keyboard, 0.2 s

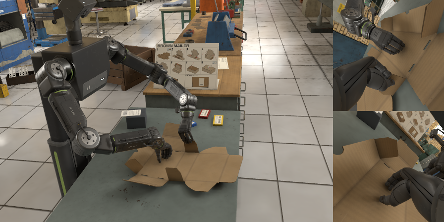R -79 884 1333, -1 100 1, 39 -1 92, 26, tips 13 19 105, 18 60 106, 3 55 105, -10 55 102, -23 57 92. L 47 833 1394, 23 97 -10, 50 -4 86, 0, tips 14 -33 104, 17 -43 106, 4 -42 104, -10 -39 102, -23 -40 92. Base. Camera 900, -3 43 90, 100 6 0

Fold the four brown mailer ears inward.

R> x2 thumb -1 2 1 index 0 -4 -1
